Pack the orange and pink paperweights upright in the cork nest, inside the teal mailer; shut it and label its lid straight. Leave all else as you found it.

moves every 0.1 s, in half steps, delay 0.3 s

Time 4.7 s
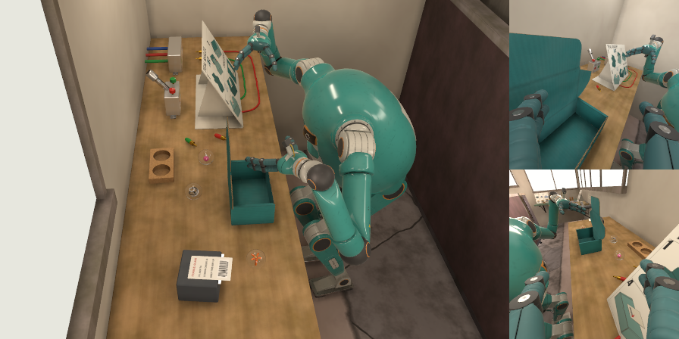C542 R505717644488539409401501514126t500425646i512574647m488574647e527762726 L515721522445528579579485560126t500575645i512426647m488426647e579772470

hold
R500496500 L500496500
R500486500e489494492 L500486500e497488500
R502474501e484484488 L502474501e496478502
R502464501e484472488 L502464501e496466502
R501454498e484462491 L502454501499500502500e494458501
R501446498499500502500e484452491 L501446498e494450498
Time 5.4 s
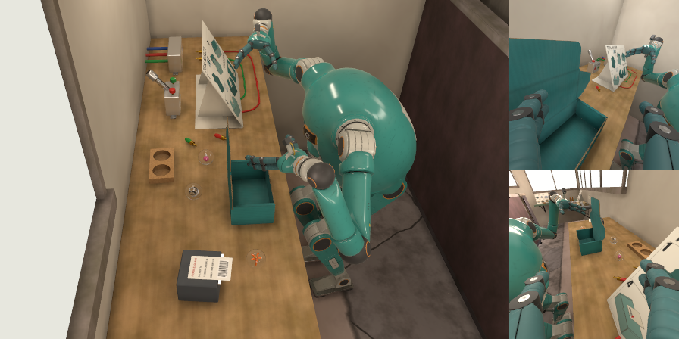C542 R505715644488539409401501514126t500425646i512574647m488574647e526761726 L515718522445528579579485560126t500575645i512426647m488426647e579771470

R500452500e490456493 L501450498e497454500
R502458501e495462494 L500456500e500458503
R502458501e496460492 L502458501e502460504
R500456500502500501500e496458492 L502456501e502458504
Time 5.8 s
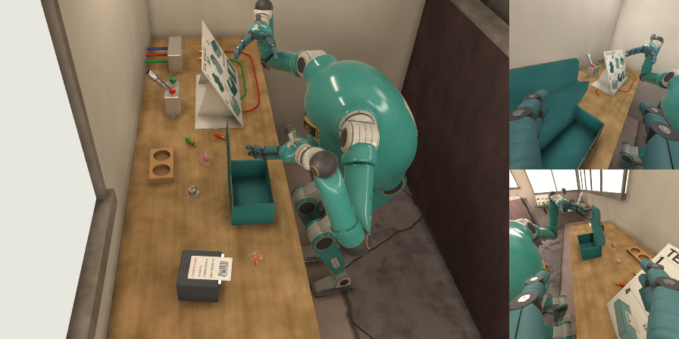C542 R505705644488539409401500513126t500425646i512574647m488574647e522753723 L516708522445528579579486560126t500575645i512426647m488426647e578762470

R500454500500500503500e498458493 L500454500500500503500e502458507
R503456500e500458493 L500454500e504456505
R503458500e500460493 L502456501e504456505
R502460501e503462492 L503460500e505458506
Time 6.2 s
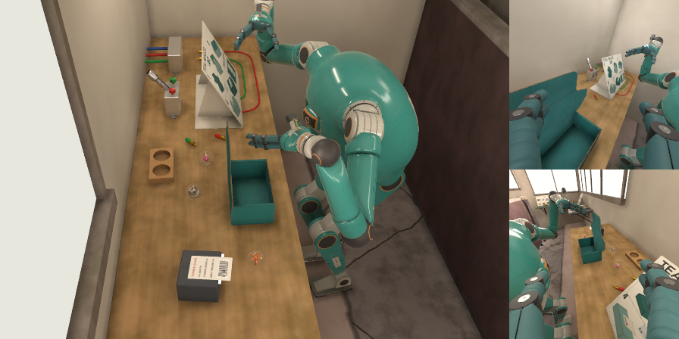C542 R505695644487539409401499513126t500425646i512574647m488574647e521744722 L516698523445527579579486560126t500575645i512426647m488426647e578752471

R502460501e506462492 L501462498e507458508
R503458500e507462490 L500458500e507456508
R500458500e508460489 L502458501e508454509
R500462500e513462490 L500460500e512456511
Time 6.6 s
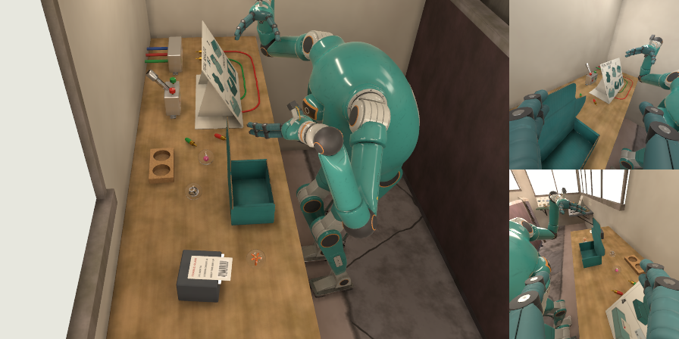C542 R506686644487539409401499513126t500425646i512574647m488574647e522735720 L516689523445527579579487560126t500575645i512426647m488426647e578743472

R498464499e516464489 L498464499e514456511
R498470499e518468489 L497472500e519460512
R496482499501500498500e521478488 L496484499500500497500e522468514
R493498500501500496500e516490492 L494498498501500496500e517482508
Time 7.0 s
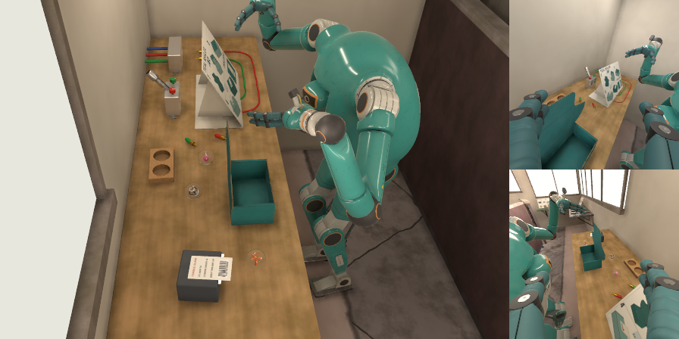C542 R506677644487538409401499513126t500425646i512574647m488574647e523727718 L516680523445527579579487560126t500575645i512426647m488426647e580733474

R494504498 L496506499
R496504499
hold
hold
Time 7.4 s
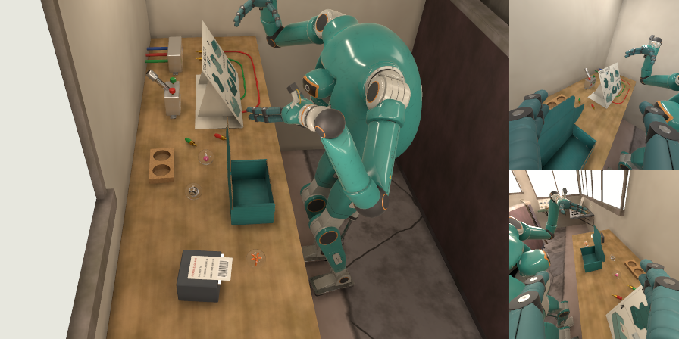C542 R505674644488539409401501513126t500425646i512574647m488574647e527722716 L515678522446527579579485559126t500575645i512426647m488426647e584726477

hold
B500501501
B501505502
B502511504
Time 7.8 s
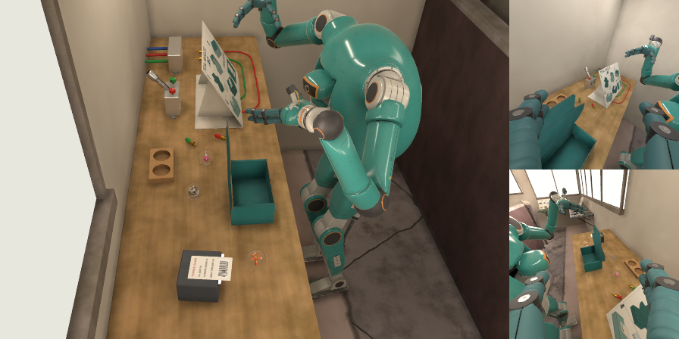C542 R505674644488539409401501513126t500425646i512574647m488574647e527723716 L515678522446527579579485559126t500575645i512426647m488426647e584727476

B504517506
B505522509
B505526511
B506530512
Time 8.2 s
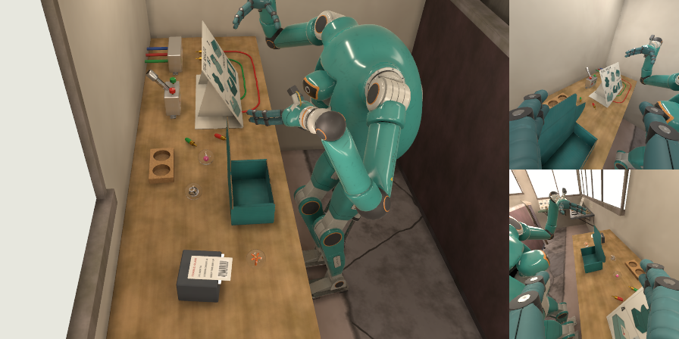C542 R504674641489539408401501512126t500425646i512574647m488574647e527722713 L516678519445528579578485560126t500575645i512426647m488426647e585727474

B506533513
B507535513
B507536514
B507536515
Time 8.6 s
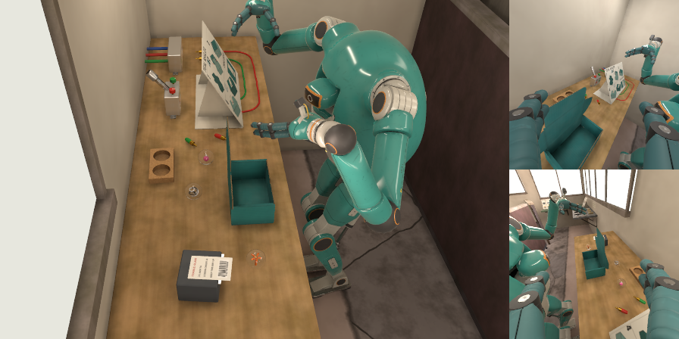C542 R504674625492539408400501509126t500425646i512574647m488574647e523722700 L519678505442528577576485563126t500575645i512426647m488426647e589727463

B507536515
B507536514
B507534513
B506530512
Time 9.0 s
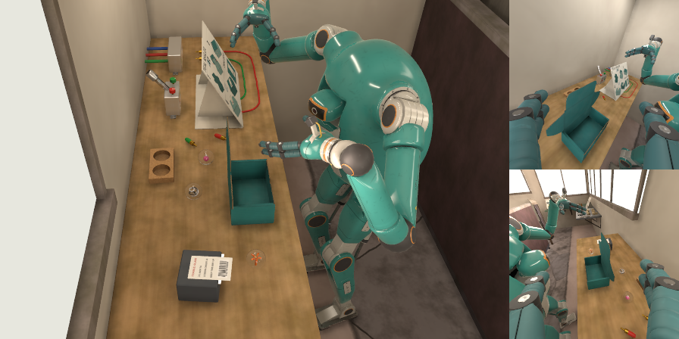C542 R503674605496539408400501505126t500425646i512574647m488574647e520722681 L524678485439528574574485566126t500575645i512426647m488426647e596727447

B505526511
L499498504 B504523509
B504518507
B503513505
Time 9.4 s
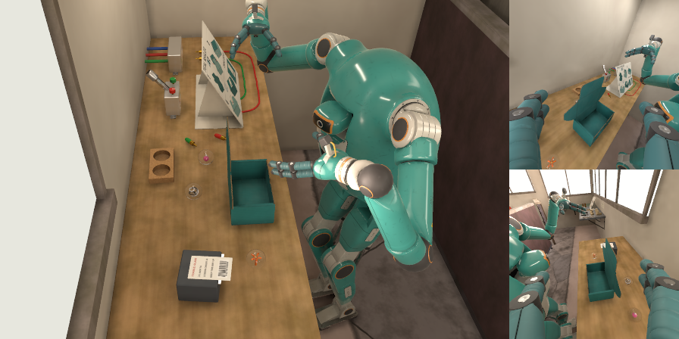C542 R504674587499539408400501501126t500425646i512574647m488574647e517722664 L529678468436527572571485569126t500575645i512426647m488426647e602727433

B502507503
hold
hold
hold
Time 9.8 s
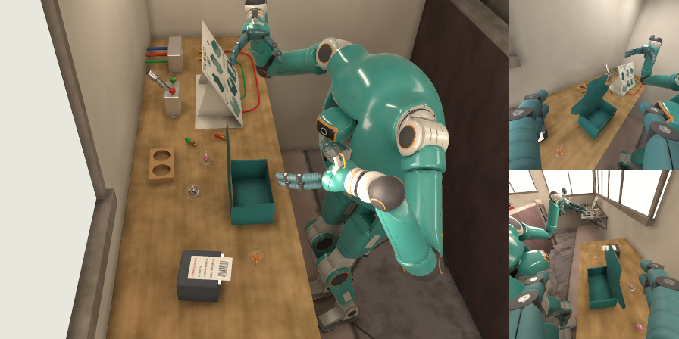C542 R504674578501539408400501499126t500425646i512574647m488574647e516722654 L532678459435527571570485570126t500575645i512426647m488426647e606727424

hold
hold
R485516496505508496500t500507500i500494500m500494500
R468532496509516492500t500512500i500488500m500488500
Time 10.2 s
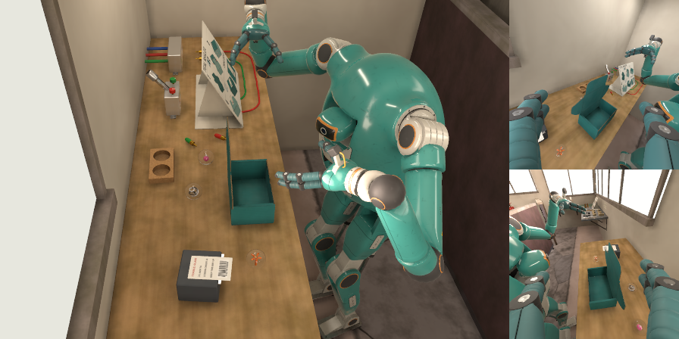C542 R504674579501539408400501499126t500425646i512574647m488574647e516722653 L532678460435527571570485570126t500575645i512426647m488426647e606727424

R455548493513522490500t500511500i500489500m500489500
R444556491515528486500t500509499i500490499m500490499
R438562489518530486500t500507500i500489500m500489500
R437562490518530486500t500506500i500489500m500489500
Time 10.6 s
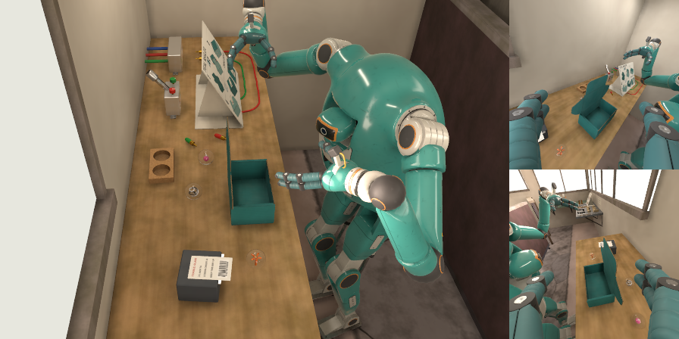C542 R500678578496543410400505507113t500434646i512564647m488564647e517723654 L532678460435527571570485570126t500575645i512426647m488426647e606727424

R439562491517532488500t500506500i500488500m500488500
R440560490517532488500t500506500i500489500m500489500
R440562490518530486500t500507500i500489500m500489500
R438560489518530486500t500508500i500495500m500495500
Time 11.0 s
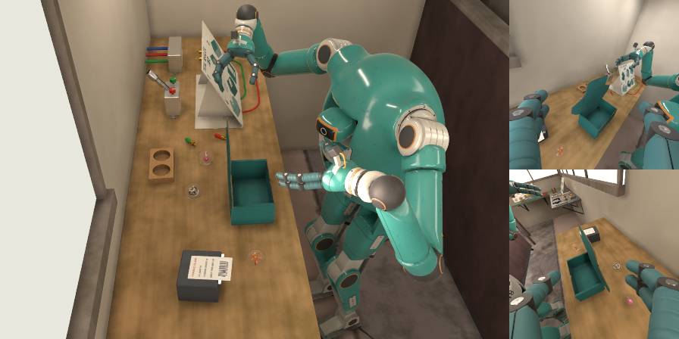C542 R486692575483555418405513529091t500443646i512552647m488552647e520723656 L532678460435527571570485570126t500575645i512426647m488426647e606727424

R437562490517532488500t500509500i500496500m500496500e482494487
R438560489517532488500t500509500
R438562489516530485500t500501500i500496500m500496500
R438560489518530486500t500511498i500488498m500488498
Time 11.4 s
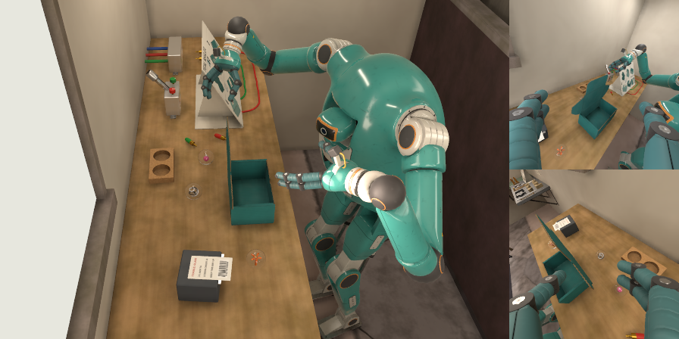C542 R474704574473566429414517549073t500450646i512541647m488541647e518721657 L532678460435527571570485570126t500575645i512426647m488426647e606727424

R438562489517530488500t500503500i500498500m500498500
R438560489517530488500i500503500m500503500
R438560489518530486500e468500453
R437560487518530486500t500499500e467502445
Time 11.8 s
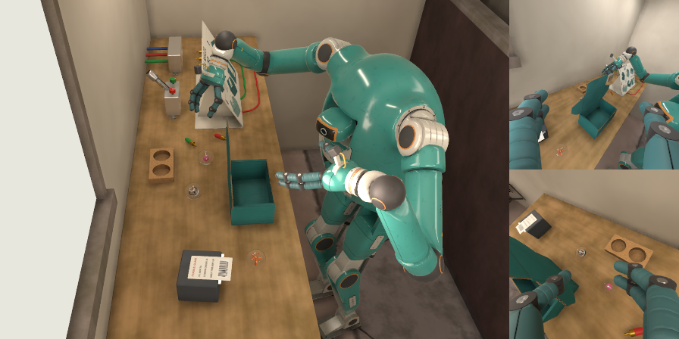C542 R458719571466578447432518571055t500461645i512534646m488534646e513719652 L532678460435527571570485570126t500575645i512426647m488426647e606727424

R437562487517530488500
R438562489517530488500
R438560489517530488500
R437560487518530486500
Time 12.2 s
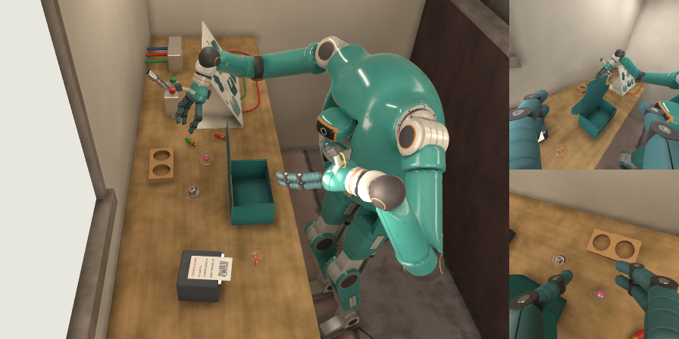C542 R444732569465587465451515586061t500460646i512538646m488538646e506719642 L532678460435527571570485570126t500575645i512426647m488426647e606727424

R437560487517530488500
R440558490517528488500
R452546491514524491500
R466532492509516494500
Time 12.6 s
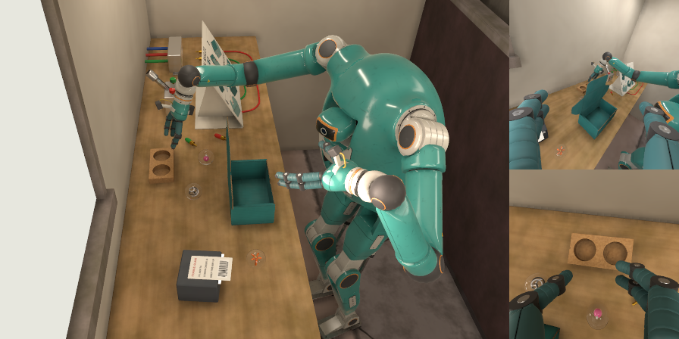C542 R431746567470594484473507596061t500460646i512539646m488539646e499717628 L532678460435528571570485570126t500575645i512426647m488426647e606727424

R482516497504508498500
R494506501
hold
hold
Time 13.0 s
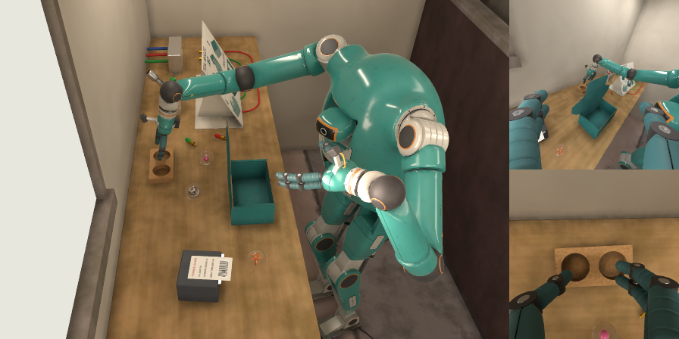C542 R422755565475597497488500599061t500460646i512539646m488539646e494713614 L532678460435527571570485570126t500575645i512426647m488426647e606727424

R501522498t500504500i500496500m500496500
R501544498t500505500i500495500m500495500
R501560498t500505500i500495500m500495500e511528488
R498560499t500505500i500495500m500495500e511528488
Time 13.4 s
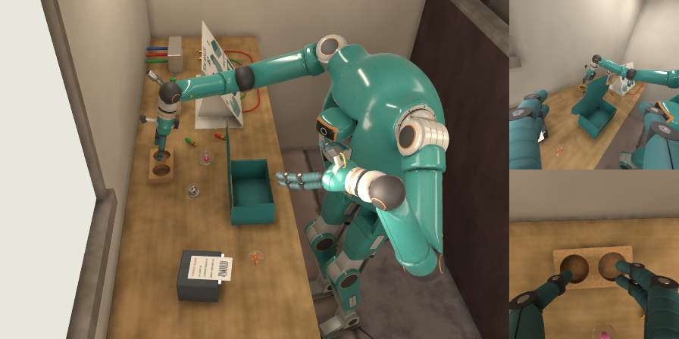C542 R421755566474597497489500599061t500460646i512539646m488539646e494713613 L532678460435527571570485570126t500575645i512426647m488426647e606727424

R498552499t500501500i500499500m500499500
R498540499t500509498i500494499m500494499
R498518499t500503500i500497500m500497500
Rt500508498i500494499m500494499
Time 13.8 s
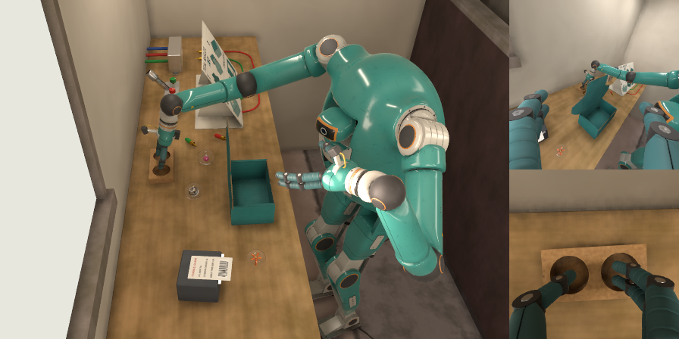C542 R421768565475597497489500599049t500466646i512533646m488533646e496718611 L532678460435527571570485570126t500575645i512426647m488426647e606727424

Rt500514496i500489498m500487498
Rt500498501i500501501m500499501
Rt500499502i500499501m500498502
Rt500500502i500498501m500498502
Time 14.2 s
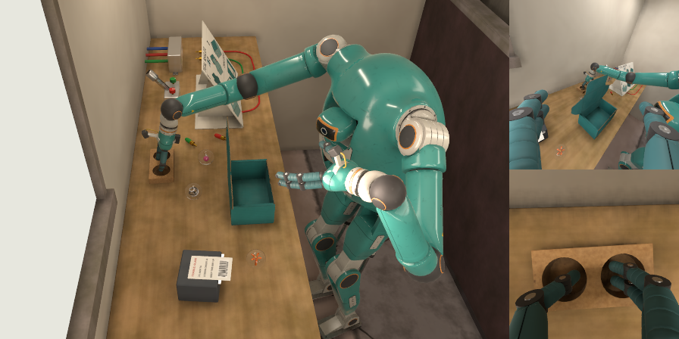C542 R421770565474597497489500599039t500473644i512528646m488531645e496719611 L532678460435527571570485570126t500575645i512426647m488426647e606727424

hold
Rt500504500i500495500m500496501
R500508497t500504500i500496500
Rt500504500i500496500
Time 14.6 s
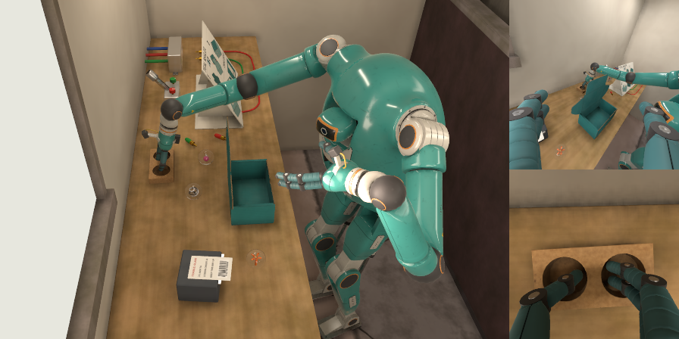C542 R421770565474597498489500599032t500476645i512524646m488527646e496719610 L532678460435527571570485570126t500575645i512426647m488426647e606727424

Rt500504500i500496500m500496500
Rt500504500i500499500
Rt500499500i500501500
Rt500501500i500499500m500500501
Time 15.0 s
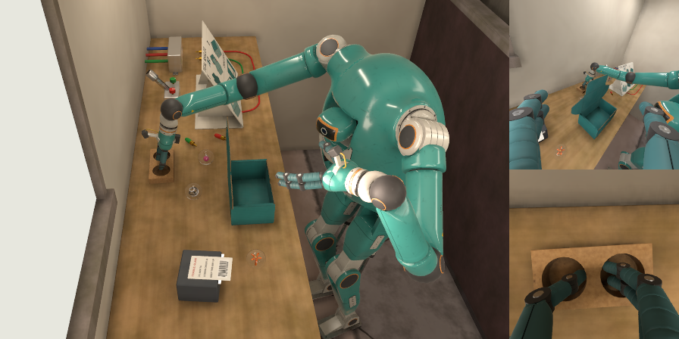C542 R421770565474597498489499599025t500481645i512520647m488526646e496719610 L532678460435527571570485570126t500575645i512426647m488426647e606727424

Rt500506498i500493498m500496500
Rt500513495i500489496m500492498
Rt500516493i500486495m500488497
Rt500514494i500487496
Ri500485495m500494499
R500504500500498500500t500513495i500484495m500497500
hold
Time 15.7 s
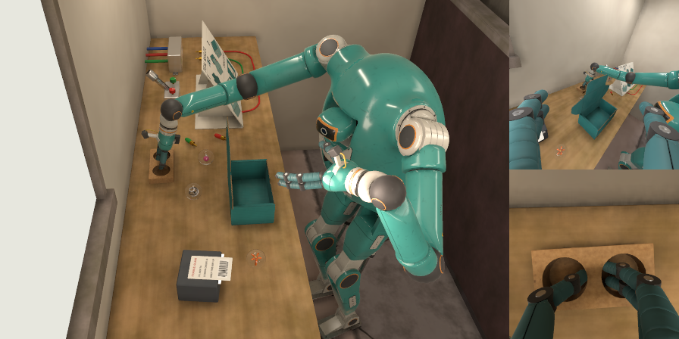C542 R421771565474597497489500599018t500485644i512520646m488521644e496719610 L532678460435527571570485570126t500575645i512426647m488426647e606727424

R500502500
R500482500
R500458500
R498432499t500510496i500487496m500497500
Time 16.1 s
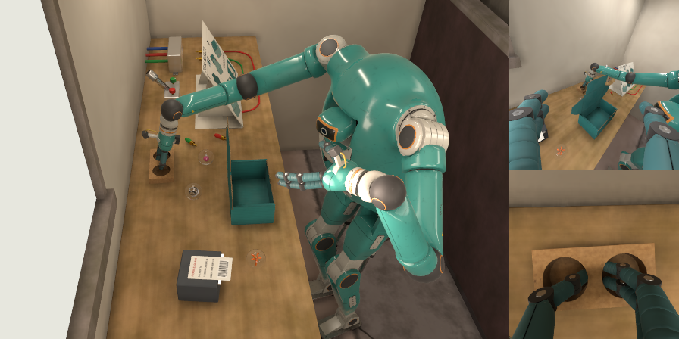C542 R421771565474597497488500599017t500485644i512520646m488519644e496719610 L532678460435527571570485570126t500575645i512426647m488426647e606727424

R500420500t500508497i500489497m500499500
R498410499
R498406499m500498499e485462496
R498420499i500489496
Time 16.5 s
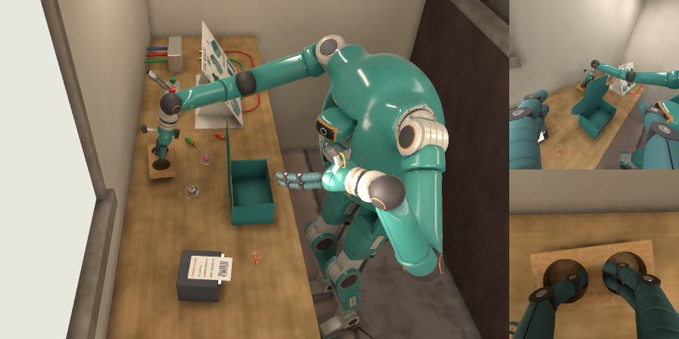C542 R421763565474597497488500599017t500486644i512519646m488520645e495716612 L532677460435527571570485570126t500575645i512426647m488426647e606727424

R500444500
R499470502
hold
hold
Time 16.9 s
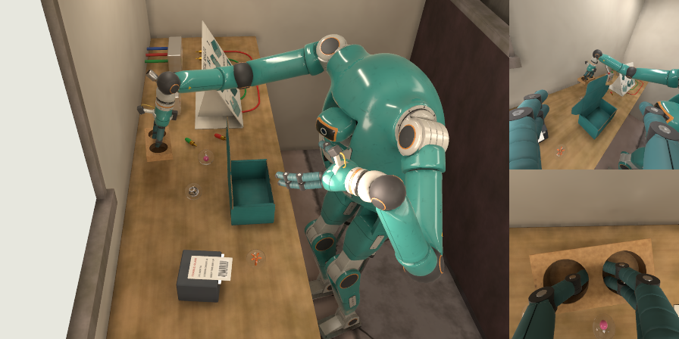C542 R421744565474596497488500599017t500485644i512519647m488521646e492709612 L532678460435527571570485570126t500575645i512426647m488426647e606727424

hold
hold
hold
B497502496
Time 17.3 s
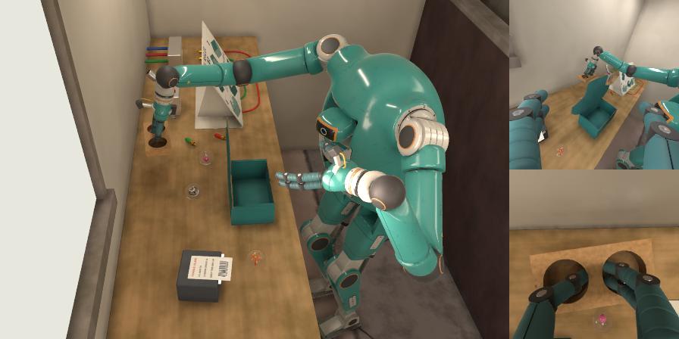C542 R421740565474597497488500599017t500485644i512519646m488521646e491706612 L532678460435527571570485570126t500575645i512426647m488426647e606727424

B488508484
B476517468
B465525455
B458531447
B456532444
B460530447
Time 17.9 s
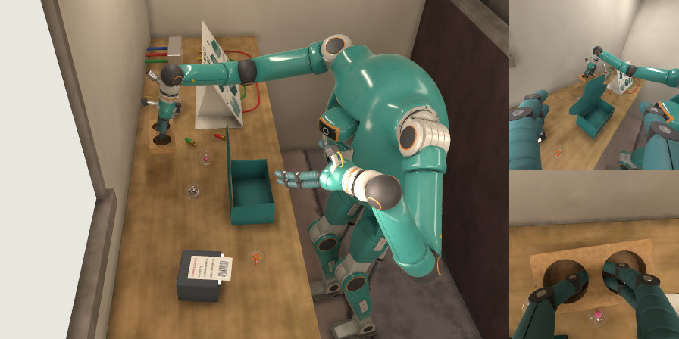C542 R426741572475597498493500600017t500485644i512519646m488521646e500706615 L532678462438528574573485567126t500575645i512426647m488426647e606727422

B468524457
B479515472
B491506488
hold
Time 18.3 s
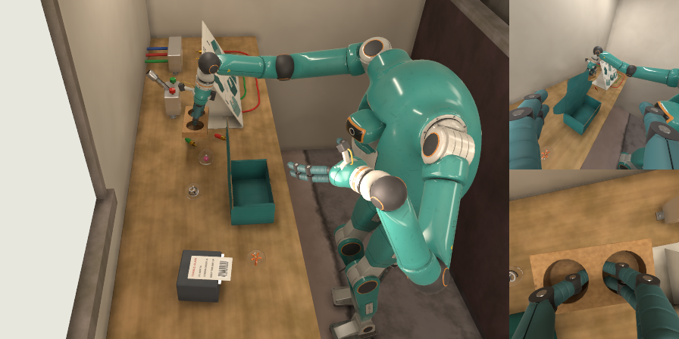C542 R454740592474597502509500600017t500485644i512519646m488521646e533706623 L542677466451527583583485554126t500575645i512426647m488426647e607727416

hold
hold
hold
hold
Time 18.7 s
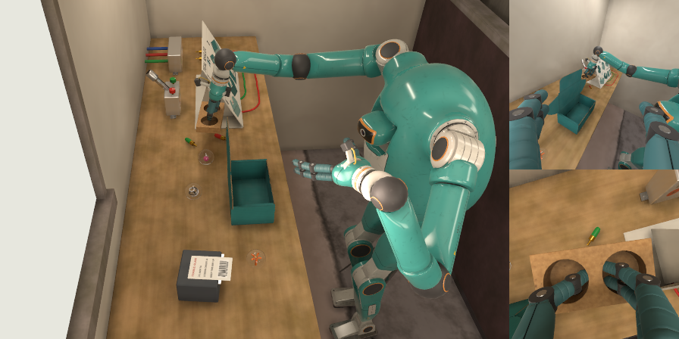C542 R463740597474596504514500599017t500485644i512519646m488521646e543707624 L544678467455527585585485550126t500575645i512426647m488426647e606727413

hold
hold
hold
hold
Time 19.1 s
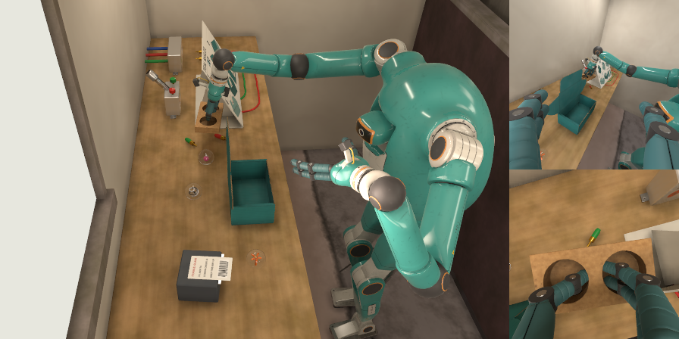C542 R463740597474597504514500599017t500485644i512519646m488521646e543706624 L543678467455527585585485550126t500575645i512426647m488426647e606727414

R528498496500498500500
R558498493e526520545
R584498491500496500500e535510569
R601498486500494500500t500509497i500488496m500496499e541492581
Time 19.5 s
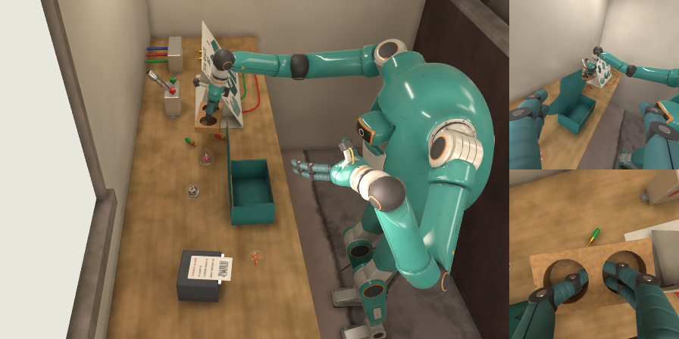C542 R463740597474597504513500599017t500485644i512519646m488521646e543706624 L543678467455527585585485550126t500575645i512426647m488426647e606727414

R611500486498494499500t500511496i500487495m500494498e542484577
R612498484498496499500t500512495i500485495m500493498e541478571
R612498484500494497500e539472562
R612500482500494497500t500514494i500484494m500493498e534474551
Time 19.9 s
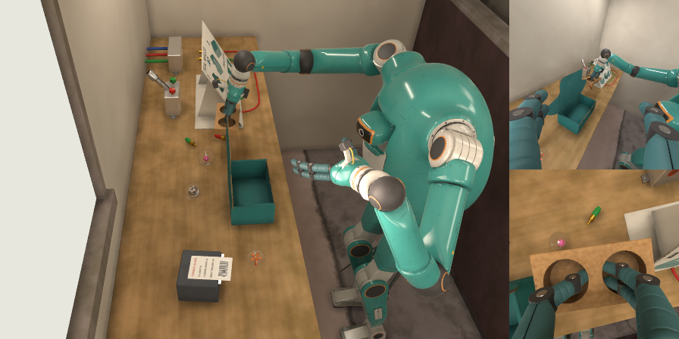C542 R479740595473596504510499599017t500485645i512519646m488521646e550708637 L543678467455527585585485550126t500575645i512426647m488426647e606727414

R609498472498494499500e525482534
R601500459500494497500e508480516
R579496435500492497500e480474487
R556496412498492499500e454476458
